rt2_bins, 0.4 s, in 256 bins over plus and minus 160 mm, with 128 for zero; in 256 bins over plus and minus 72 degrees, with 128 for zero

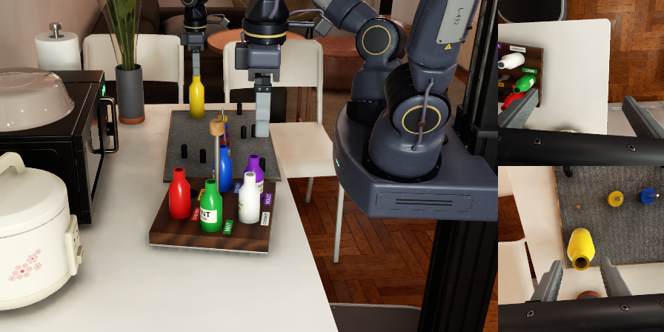R 556 -507 901, 0 0 -100, -11 99 0, 48. L 349 382 1110, 0 0 -100, 0 100 0, 110. Base. Camera 348 1308 1474, 2 -90 -44, -100 -3 2

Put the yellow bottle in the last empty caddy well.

0 128 128 112 128 127 128 216 128 128 128 128 128 128 0 128 128 128
